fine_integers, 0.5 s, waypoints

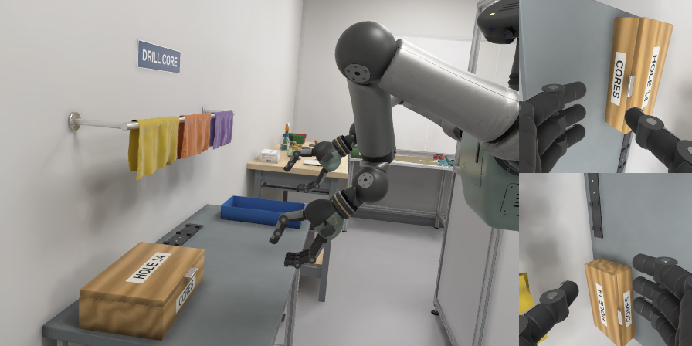R 558 -226 297, 77 2 -64, -64 -3 -77, 50, tips 0 -35 145, 23 33 147, 0 33 147, -23 33 147. L 521 134 200, 73 6 -69, 68 6 73, 36, tips 0 27 145, 23 -26 147, 0 -26 147, -23 -26 147. Base. Camera 378 1094 534, 21 -96 -17, -97 -23 7
55806,-22615,29740,-17297,16629,-7885,5000,0,-3471,14500,2303,3329,14698,0,3299,14699,-2303,3273,14660,52087,13400,20030,16682,18286,7873,3601,0,2744,14474,2303,-2643,14680,0,-2627,14665,-2303,-2598,14667,0,0,0

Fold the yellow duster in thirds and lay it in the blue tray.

58398,-21001,28931,-17035,16152,-8089,4136,0,-2971,14500,2303,2729,14698,0,2699,14699,-2303,2773,14660,55082,13380,20858,16523,17690,8118,3210,0,2544,14474,2303,-2443,14680,0,-2427,14665,-2303,-2398,14667,0,0,0
